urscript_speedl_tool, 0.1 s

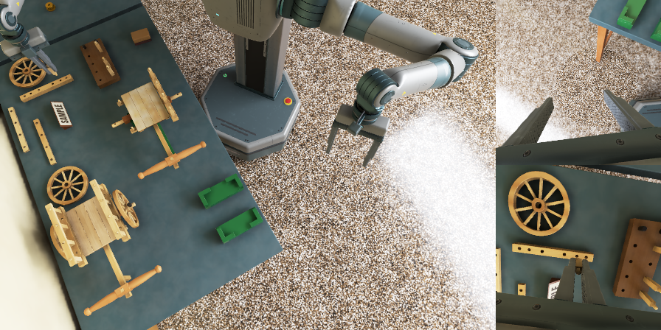R -737 1045 718, 1 100 0, 88 -1 48, 12. L 292 916 330, -2 95 -30, -90 11 41, 100. Base. Camera 1136, 0 95 31, 100 0 0

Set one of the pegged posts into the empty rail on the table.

speedl(in_tool([-0.003, -0.257, 0.038, 0.00, 0.00, 0.00]), a=5) # right
rq_move(255) # right
speedl(in_tool([0.002, 0.003, -0.001, 0.00, 0.00, 0.00]), a=5) # left
rq_move(56) # left
set_base([0.000, 0.000, 0.00])
